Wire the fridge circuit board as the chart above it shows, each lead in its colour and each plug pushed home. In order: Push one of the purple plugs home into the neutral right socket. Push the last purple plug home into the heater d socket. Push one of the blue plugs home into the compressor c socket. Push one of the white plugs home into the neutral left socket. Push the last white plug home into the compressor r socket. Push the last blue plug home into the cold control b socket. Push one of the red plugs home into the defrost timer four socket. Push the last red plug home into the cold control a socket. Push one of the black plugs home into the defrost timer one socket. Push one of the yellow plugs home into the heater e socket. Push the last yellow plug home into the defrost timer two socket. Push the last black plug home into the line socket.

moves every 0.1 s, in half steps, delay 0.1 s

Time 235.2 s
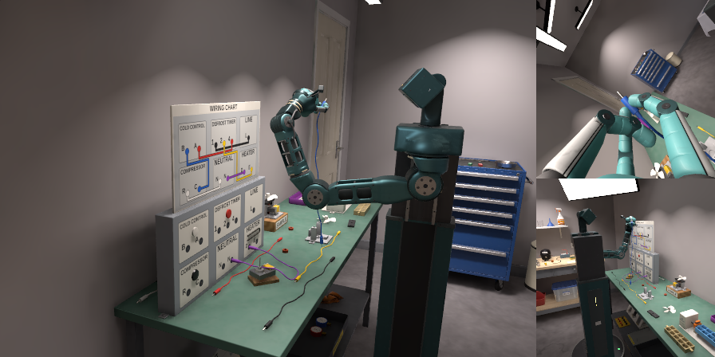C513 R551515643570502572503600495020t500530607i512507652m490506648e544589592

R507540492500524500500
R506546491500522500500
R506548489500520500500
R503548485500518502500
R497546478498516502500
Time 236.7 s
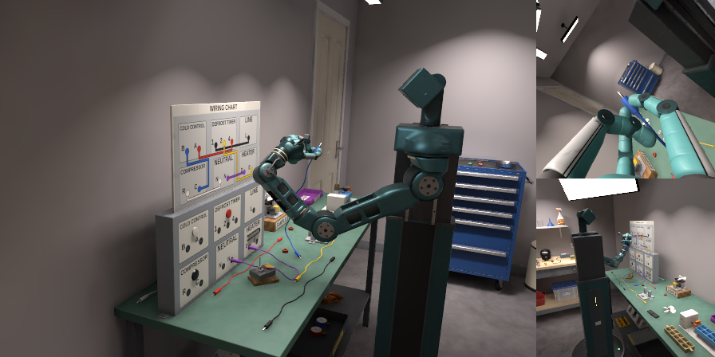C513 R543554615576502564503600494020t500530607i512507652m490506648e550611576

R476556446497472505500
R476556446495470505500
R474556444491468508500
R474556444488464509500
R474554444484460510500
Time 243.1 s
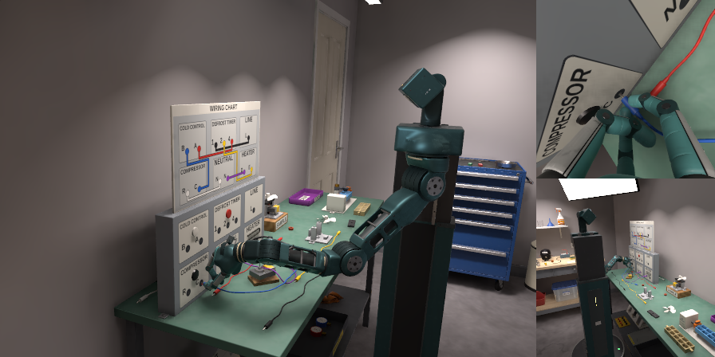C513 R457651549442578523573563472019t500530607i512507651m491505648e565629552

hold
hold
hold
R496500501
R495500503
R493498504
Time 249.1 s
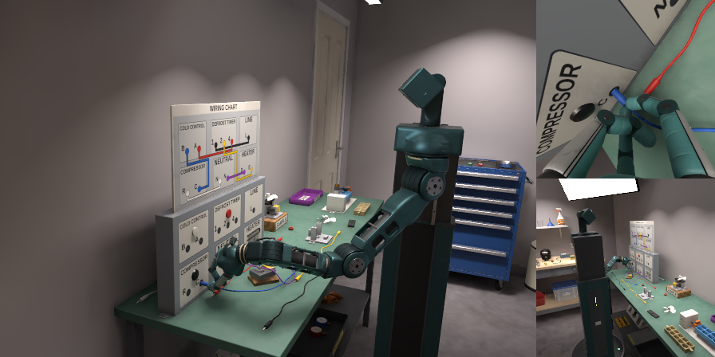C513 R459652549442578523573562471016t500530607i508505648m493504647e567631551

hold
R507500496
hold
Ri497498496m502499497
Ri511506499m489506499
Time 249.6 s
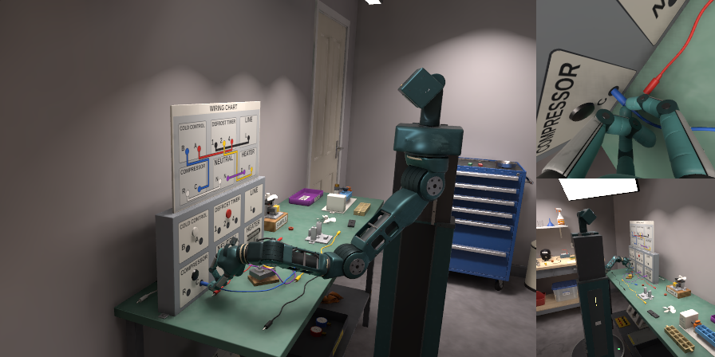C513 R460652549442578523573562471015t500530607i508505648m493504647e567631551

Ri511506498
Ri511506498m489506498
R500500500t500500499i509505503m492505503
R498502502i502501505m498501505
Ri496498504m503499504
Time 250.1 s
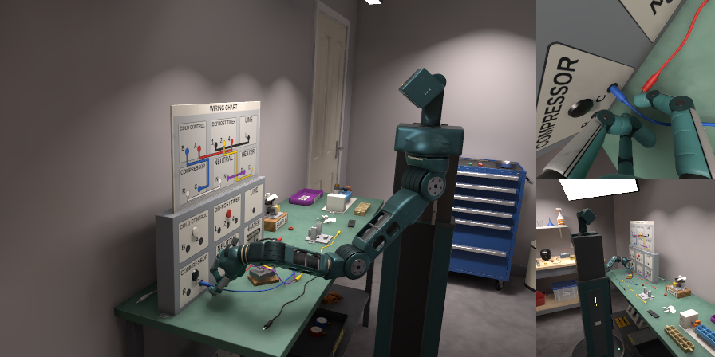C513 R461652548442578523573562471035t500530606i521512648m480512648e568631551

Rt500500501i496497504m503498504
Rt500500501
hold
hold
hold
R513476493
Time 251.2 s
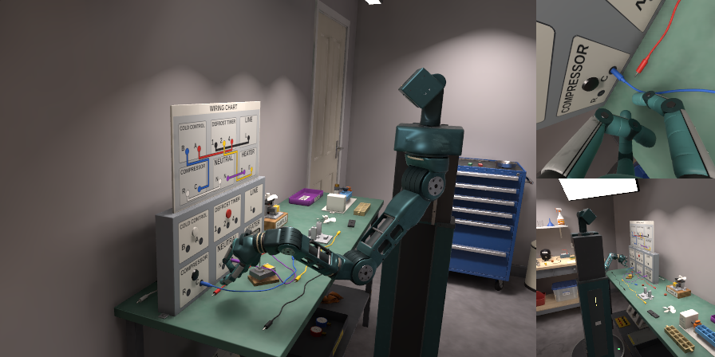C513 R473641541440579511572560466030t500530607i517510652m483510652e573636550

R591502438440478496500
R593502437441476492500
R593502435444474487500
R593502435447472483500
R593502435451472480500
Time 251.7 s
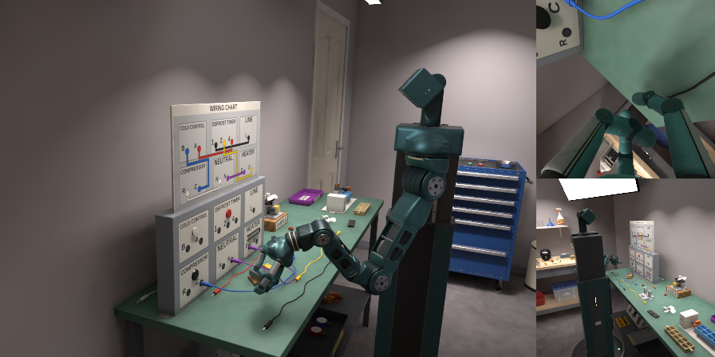C513 R501641520450573453585531458030t500530607i517510652m483510652e590648558

R593502435456470475500
R587502439459470472500
R580502442465470471500
R560502457474476475500
R541500471482484481500
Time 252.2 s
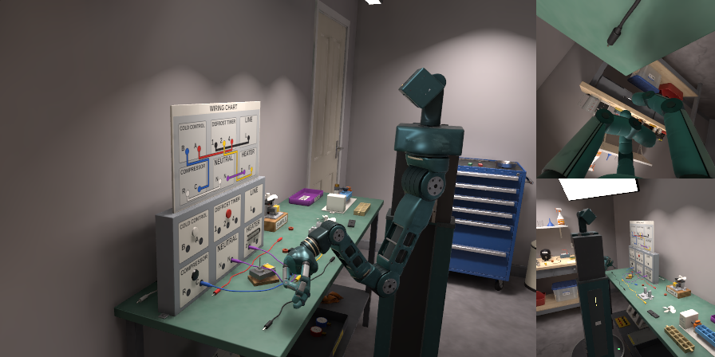C513 R523641504482559422597498476030t500530607i517510652m483510652e597651561

R521500485490492490500
R507500494497496496500
R500500500
hold
hold
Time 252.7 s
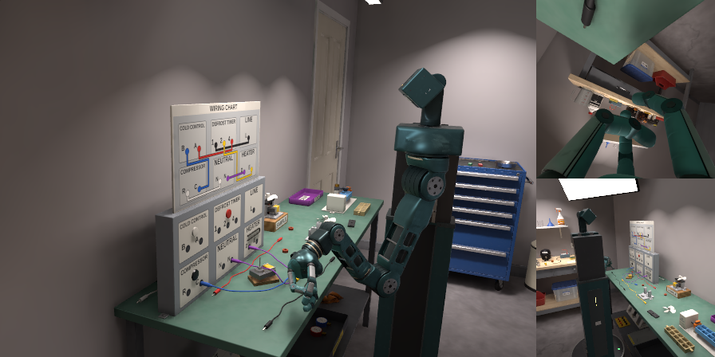C513 R526641502488557419598493480030t500530607i517510652m483510652e597651562

hold
B496500499
B485500498
B471500496
B457500494
B447500492
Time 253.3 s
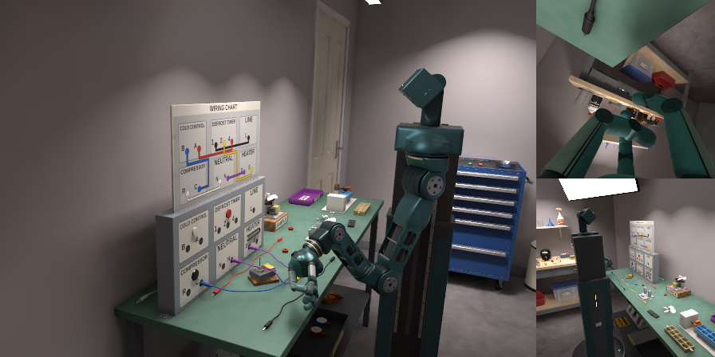C513 R528642507487557419598493480030t500530607i517510652m483510652e599651567

B442501491
B444501491
B450500494
B461500496
B474500496
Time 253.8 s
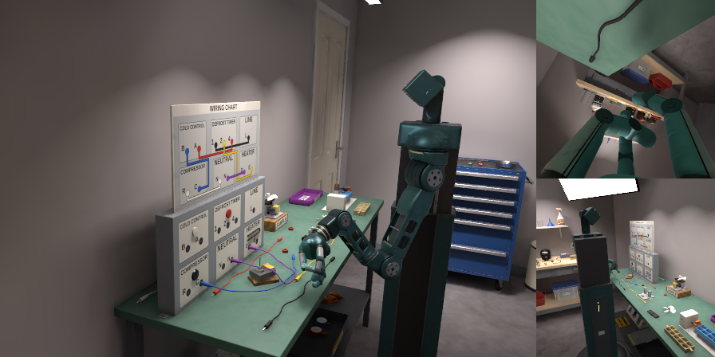C513 R538640541485557419597493477030t500530607i517510652m483510652e611651599

B489500497
B499500494
B502500484
B501500472
R499498504 B500500461
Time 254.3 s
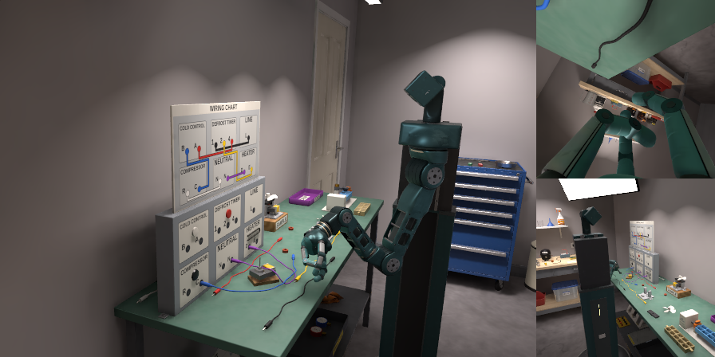C513 R537641547483557420596493474030t500530607i517510652m483510652e611651602

B499500451
B499500442
B500500434
B500500428
R498500501 B500500425
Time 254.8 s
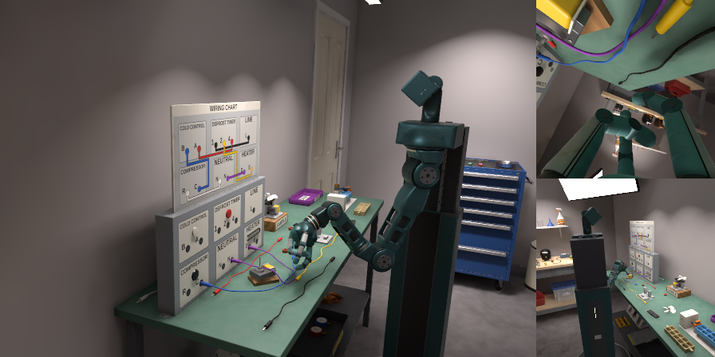C513 R522641574465557425588493454030t500530607i517510652m483510652e606651612

B500500422
B500500421
R501500502500502500500 B500500422
B500500425
R501500499 B500500430
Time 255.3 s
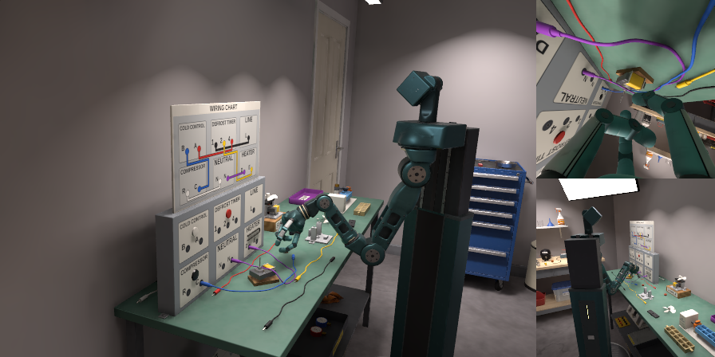C513 R512641613445557439571493430030t500530607i517510652m483510652e603651626

B500500436
B500500444
B500500453
R500500497 B500500463
B500500474
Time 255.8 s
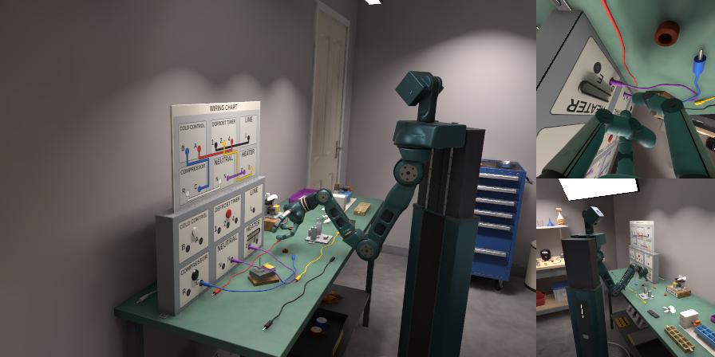C513 R512641643433557452554493416030t500530607i517510652m483510652e604651635

R499500497 B500500486
R499500497500498500500
hold
hold
hold
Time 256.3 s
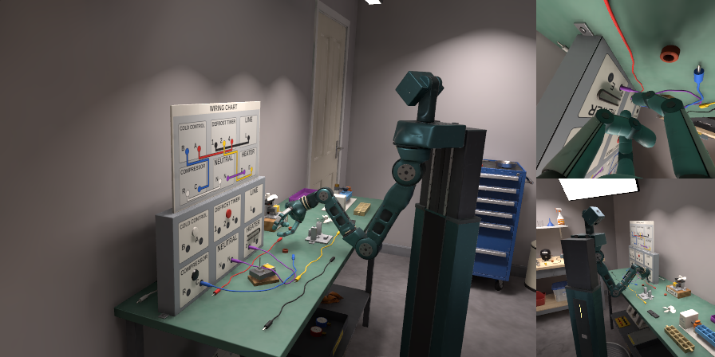C513 R512641648432557454552493415030t500530607i517510652m483510652e604651636

hold
E507500
E529500
E562500
E593500
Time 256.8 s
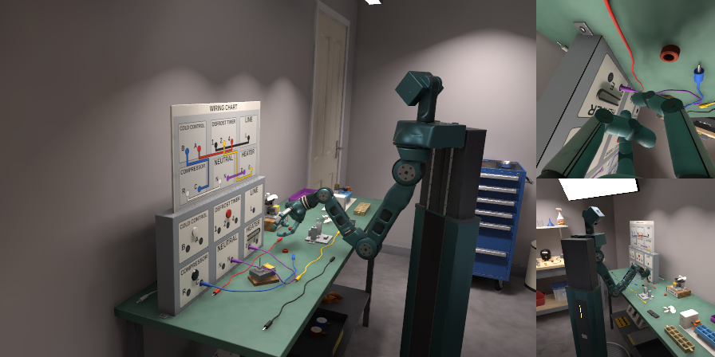C513 R512641647432557454552493415030t500530607i517510652m483510652e604651636

E609500
E606500
E582500
hold
hold
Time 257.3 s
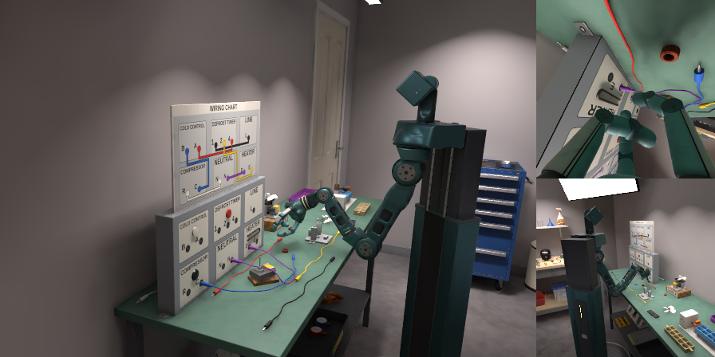C513 R512641647432557454552493415030t500530607i517510652m483510652e604651636

hold
hold
hold
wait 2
R519482513
R541462528
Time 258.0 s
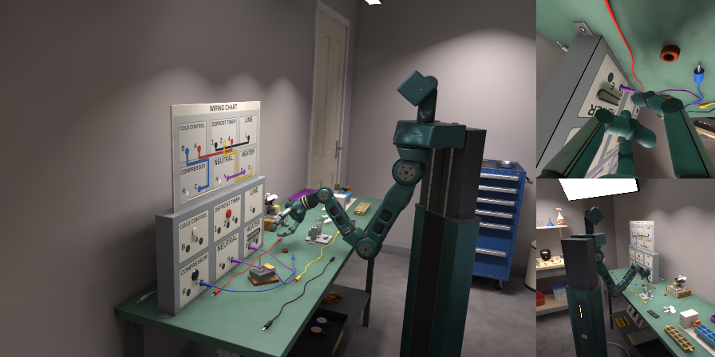C513 R513641648432557454552493415030t500530607i517510652m483510652e604651636

R559444544
R564434557497500499500
R542434571495500498500
R506440583491502495500
R454462579487502490500
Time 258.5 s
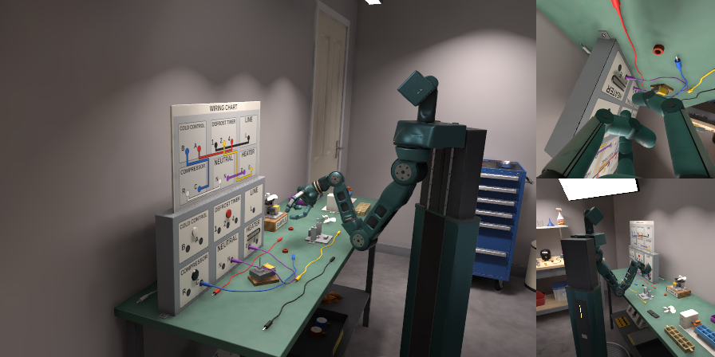C513 R525623665432556453550489414030t500530607i517510652m483510652e599645652

R413482565484502489500
R388498549486504489500
R382504539488506488500
R381510526489506485500
R385514516493506484500
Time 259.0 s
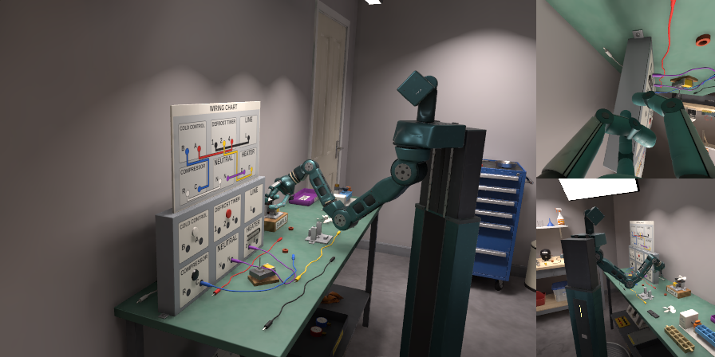C513 R501622678437557447547473416030t500530607i517510652m483510652e584631662

R391522505495504483500
R400534496496504482500
R421564489498502486500
R443590484500502489500
R461604480501502493500
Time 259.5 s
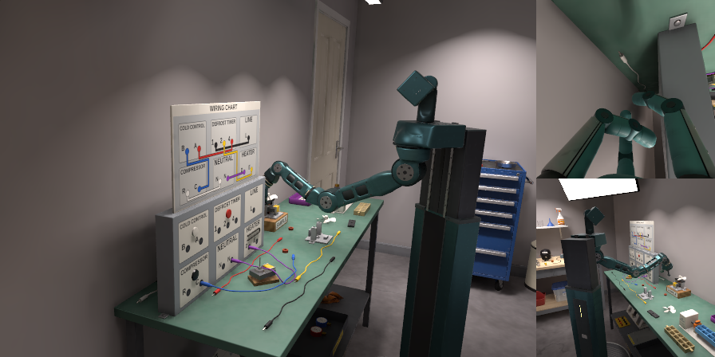C513 R475635677446563444540461417030t500530607i517510652m483510652e567612661

R472602477
R475578474
R476546471
R483520481
R495508493
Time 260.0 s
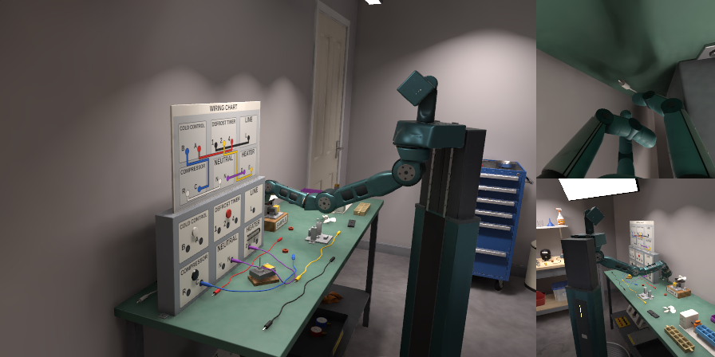C513 R468652672446564445539461417030t500530607i517510652m483510652e565612657

hold
hold
hold
hold
Rt500496510m498501500
Rt500482529
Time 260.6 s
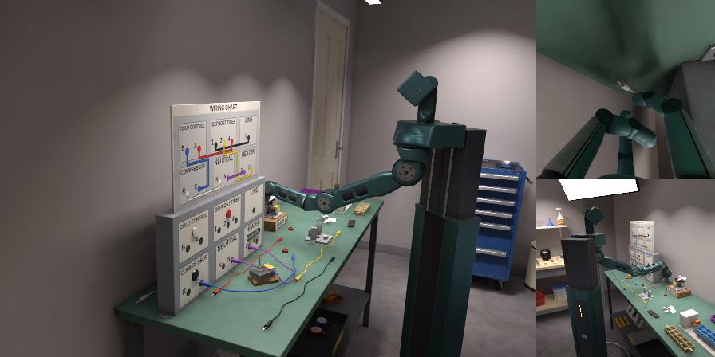C513 R468652671446564445539462416030t500529609i517510652m483510652e564612657

Rt500471537
Rt500472528
Rt500470518
Rt500476510
hold
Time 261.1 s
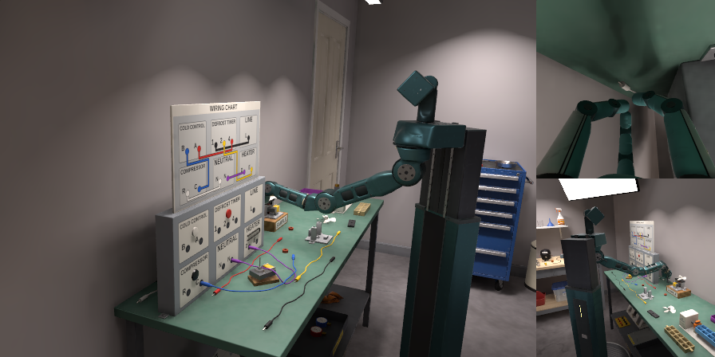C513 R468652671446564445539462416019t500488650i517510652m481511652e564612657

hold
hold
hold
hold
R490504491496502502500
R479508483495504504500
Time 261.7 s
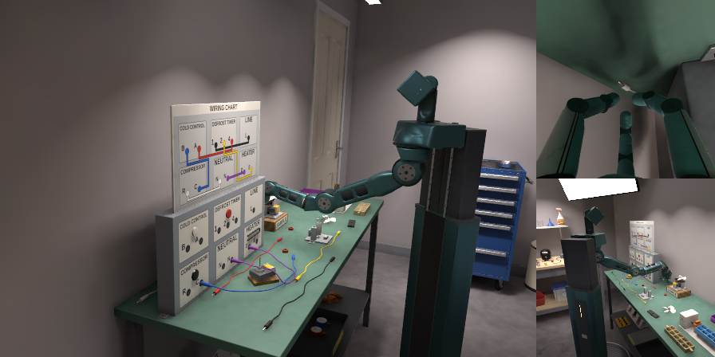C513 R467653671446563445539461417024t500481652i517510652m481511652e564612657

R475510478494504507500
R475510478494504507500
R481514482495502504500
R485520487497502503500
R492524492497502503500
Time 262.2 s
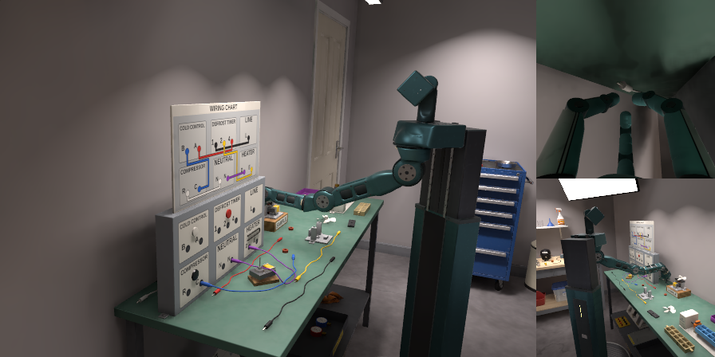C513 R462656666441558444539459417024t500481652i517510652m481511652e561609655

R498522496
R500514500
hold
hold
Rt500506500
Rt500511500
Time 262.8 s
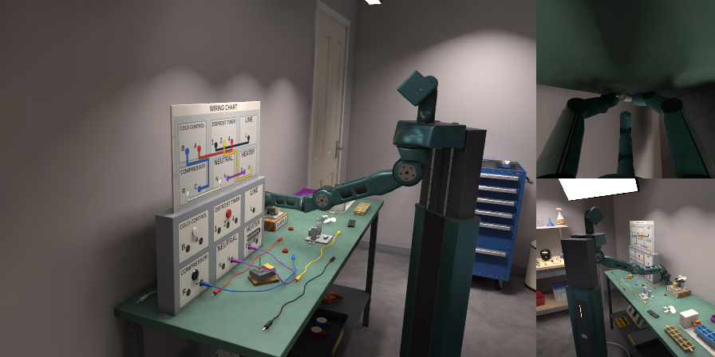C513 R461659665440557444539459417024t500481652i517510652m481511652e561609655

Rt500509500
Rt500502500i500500501
Rt500496500
Rt500493500i499500502
hold
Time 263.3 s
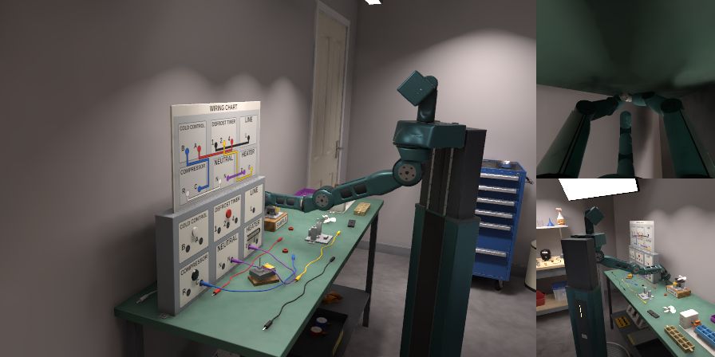C513 R461659665440557444539459417019t500488652i517510653m481511652e561609655

Rt500499500i500500501
Rt500502500i501500499
hold
Ri502501497
Rt500501500i503502497
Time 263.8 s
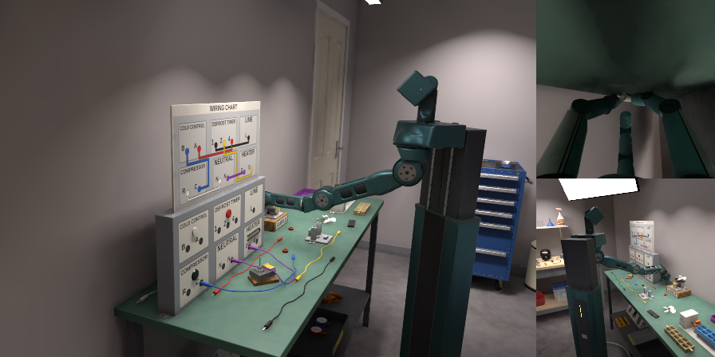C513 R461659665441557444539459417021t500485652i516509653m481511652e561609655

Ri503501498
R500502500i501500501
R500504500i499499502
Ri498499504
Ri497498503
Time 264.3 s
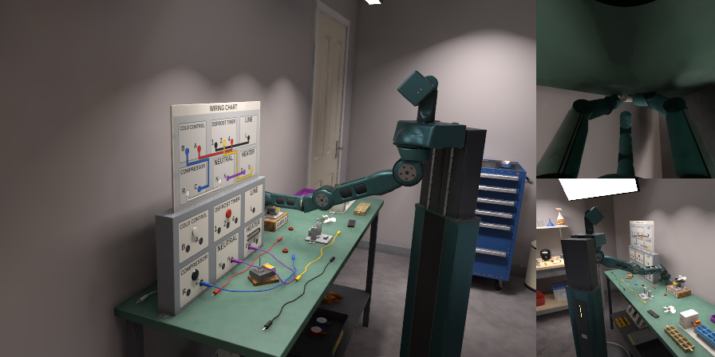C513 R461660665441557444539459417021t500486652i517510651m481511652e561608655

R498504501i497499503
Ri500500503
Ri503502502
Ri506503500
Ri489494495
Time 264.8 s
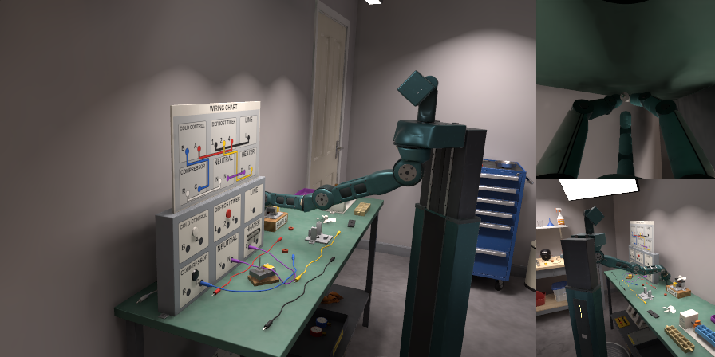C513 R461659665440557444539459417019t500486653i514508655m481511652e561608655

Rt500501499i484491492
hold
Rt500502499
Rt500505499
Rt500507498
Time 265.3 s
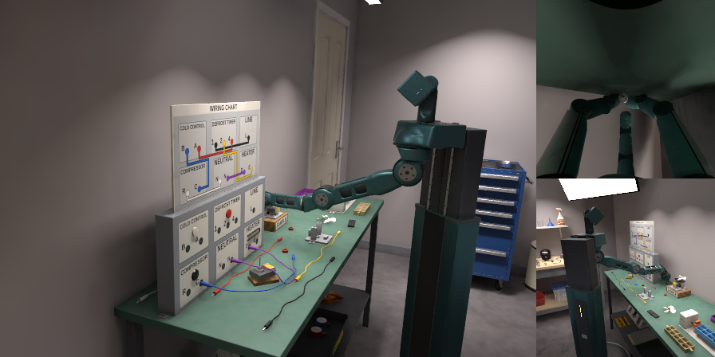C513 R461660665440557444539459417015t500484653i508505651m481511652e561608655

Rt500509497
Rt500511496
Rt500512496
hold
hold
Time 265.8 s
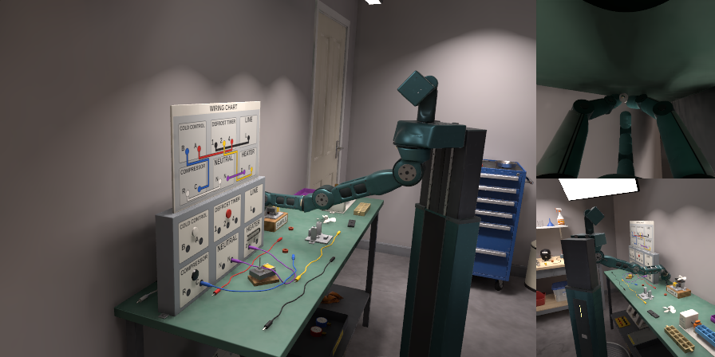C513 R461660666440557444539459417015t500485653i509505652m481511652e561608655

hold
R514500511507500490500
R527498525514500483500
R533498536519504479500
R534498537519510479500
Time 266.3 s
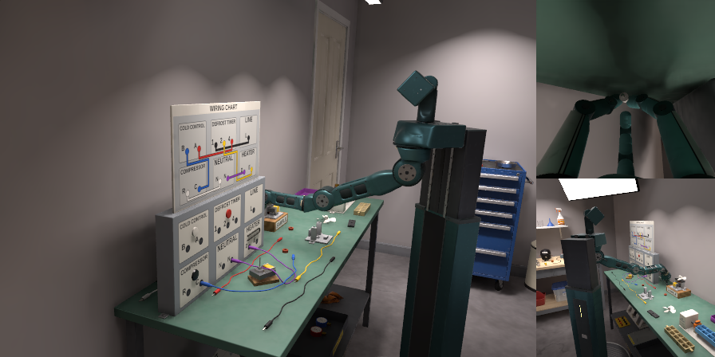C513 R464660668444564447536461415014t500486654i509505652m481511652e562609655

R532498534514516483500
R530498528510522487500
R530500524506524493500
R533500520503524497500
R537500521502526495500
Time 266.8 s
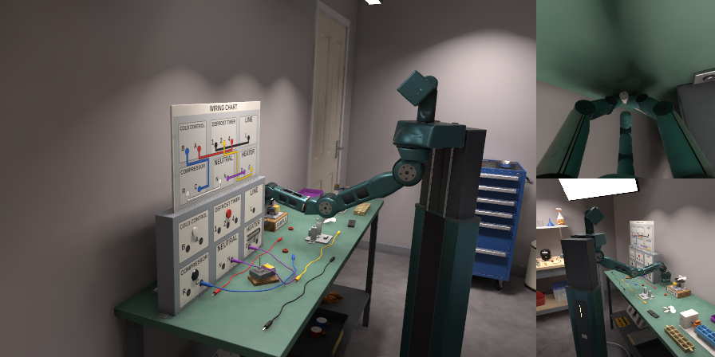C513 R473659678446576465514468406014t500486654i509505652m481511652e567619652

R541500519503528492500
R544500516504530489500
R546500515504532489500
R548502514503532492500
R552502510500534496500
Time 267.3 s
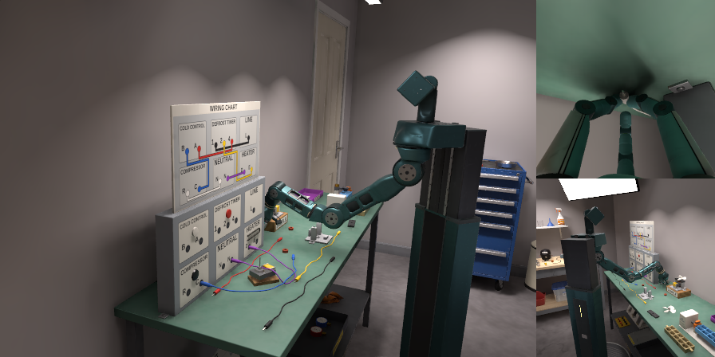C513 R484659683444581482488470405014t500486654i509505652m481511652e571626650

R554502509499534498500
R556500508499532498500
R556500508499530498500
R557502510500526500500
R557502516500510500500
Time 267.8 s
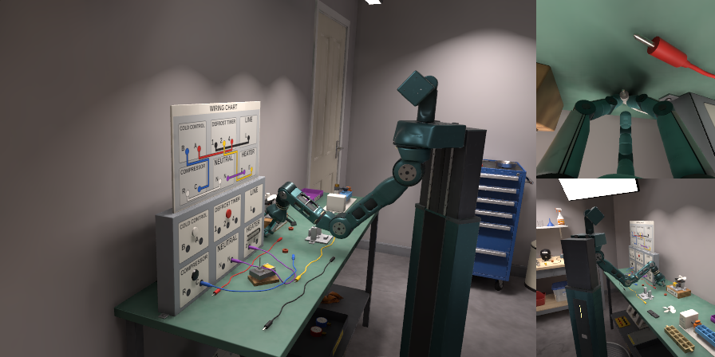C513 R499659686443582499459471413014t500486654i509505652m481511652e579635646

R556500519500494496500
R548500520501482493500
R540502517500478489500
R536500517502476484500
R532500514503474481500
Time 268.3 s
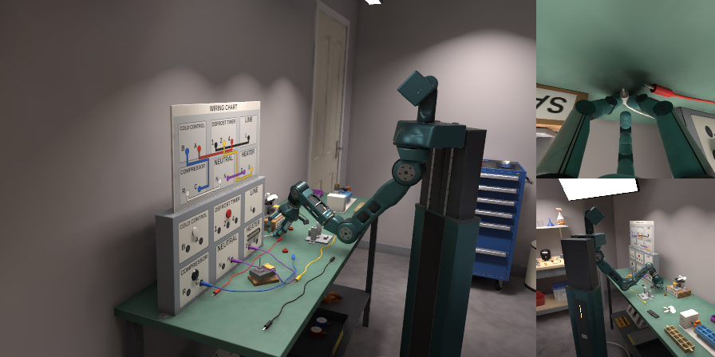C513 R514659691447585496464473410014t500487654i509505652m481511652e586639649

R535500515502474484500
R538500516503474488500
R542500516508474494500
R544502516511474500500
R545502517509482500500
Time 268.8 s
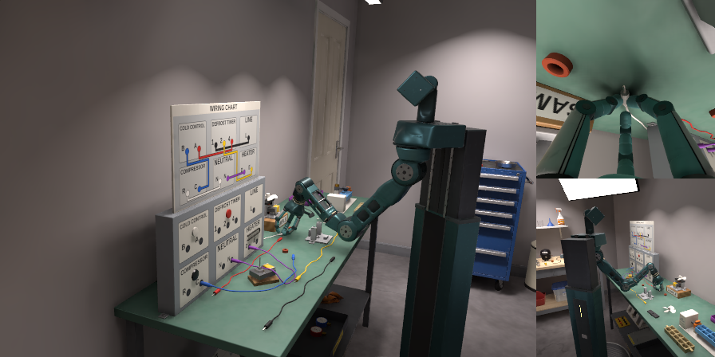C513 R524659695459590489485481403014t500487654i509505652m481511652e591641651

R546502521502492499500
R541502523489498494500
R535502524478500490500
R528502523475494489500
R523500518479490492500
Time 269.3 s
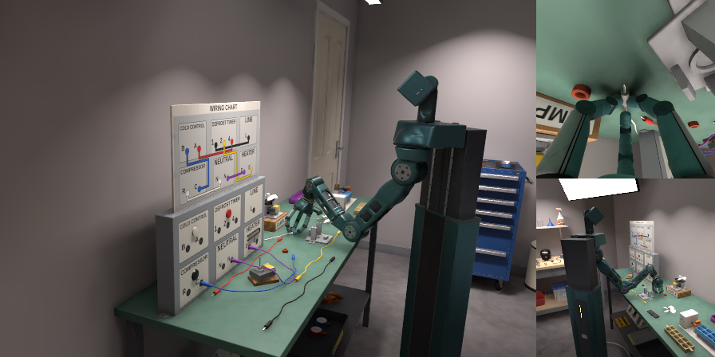C513 R535659700463591479491474404014t500487653i509505652m481511652e594639659

R513500510489492494500
hold
R500500500500500500500
hold
hold
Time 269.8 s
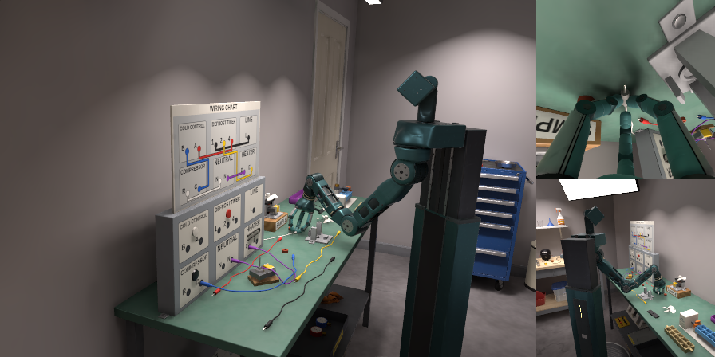C513 R538659702467590471494467406014t500487653i509505652m481511652e594637661

Rt500488499i506503499
Rt500485497i511506499
Rt500487495
Rt500484496i512507500
Rt500486499i504502501
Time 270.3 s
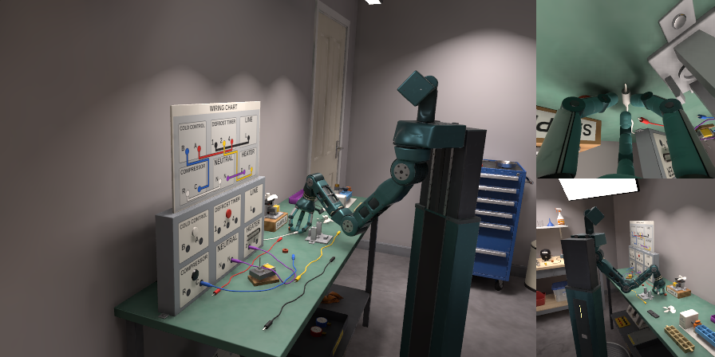C513 R538659702467590471494467406029t500475649i518510651m481511652e594637661

Rt500495504i500500501
Rt500501507
hold
hold
hold
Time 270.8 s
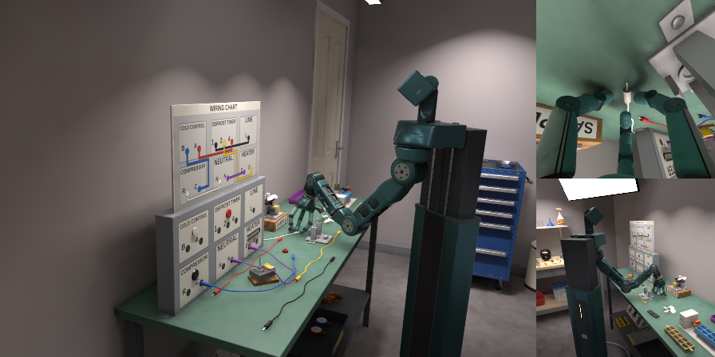C513 R538658702467590472494468405032t500472653i519511652m481511652e593637662

hold
hold
R502492499
R506476504
R515468513
R524468520
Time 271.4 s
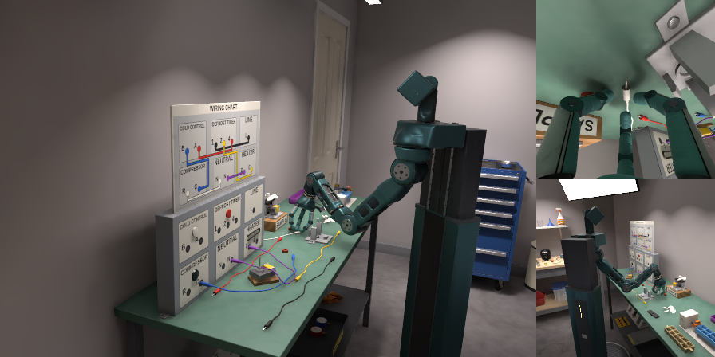C513 R539655703467590471494467406033t500471654i519511652m481511652e593636664

R525474522
R521484517
R510492509
hold
hold
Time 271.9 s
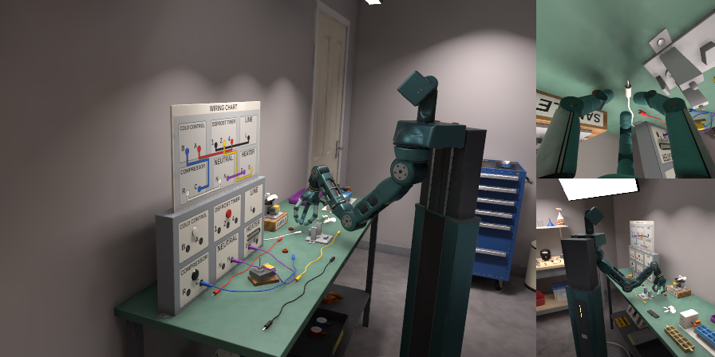C513 R544650707467590471494467406033t500470654i519511652m481511652e594634667

hold
R497500497512508497500
R493500494524516494500
R492500491533522490500
R491500489537528486500
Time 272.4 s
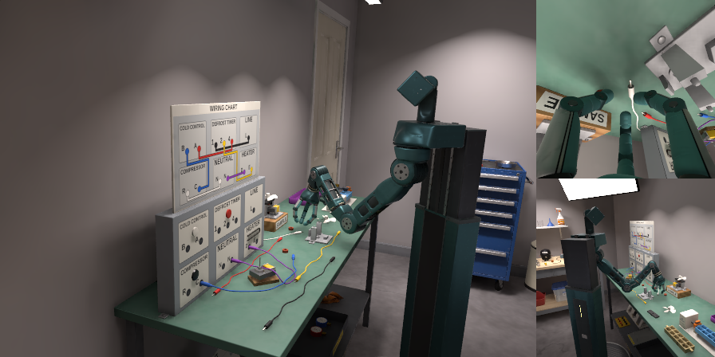C513 R543650707468593484486478403033t500470654i519511652m481511652e593636664

R491500489538530481500
R490502491538528477500
R490502491538526472500
R492502491538524468500
R491498489540522463500
